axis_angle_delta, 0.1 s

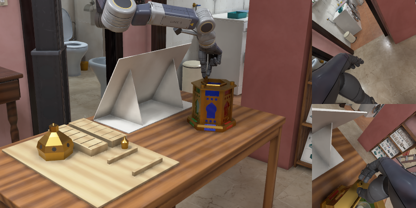R 511 -198 183, 0 -1 -100, 39 92 -1, 17, tips 14 30 124, 24 62 126, 6 63 126, -10 40 65, -22 39 59. L 243 548 355, 0 0 -100, -50 -86 0, 96, tips 15 12 123, 21 -106 124, 4 -106 125, -13 -107 122, -28 -104 102. Base. Camera 283 -1621 553, 3 94 -33, 100 -3 1

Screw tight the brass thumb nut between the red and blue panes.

right position: 0.1 0.0 0.0; rotation: 0.02 0.00 1.00 27.0; gripper: 1.7; thumb: 0.0 0.0 0.0; index: 0.0 0.0 0.0; middle: 0.0 -0.1 0.0; ring: 0.0 0.0 0.1; little: 0.1 0.0 0.1
left position: 0.0 0.0 0.0
base: 0.0 0.0 0.0
